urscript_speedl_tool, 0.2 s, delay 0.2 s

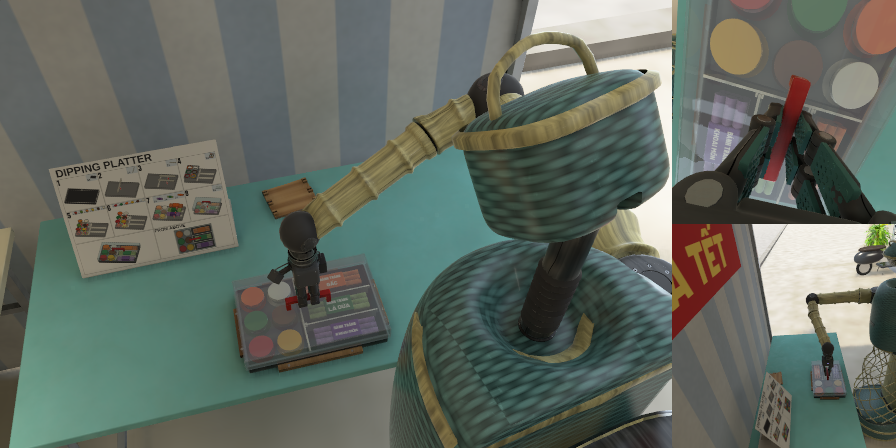R -103 1141 812, 0 100 1, -23 -1 97, 15. Base. Camera 2039, -2 74 67, 100 3 0

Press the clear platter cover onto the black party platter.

speedl(in_tool([0.004, -0.004, 0.038, 0.00, 0.00, 0.00]), a=5)
rq_move(255)
set_base([0.000, 0.000, 0.00])
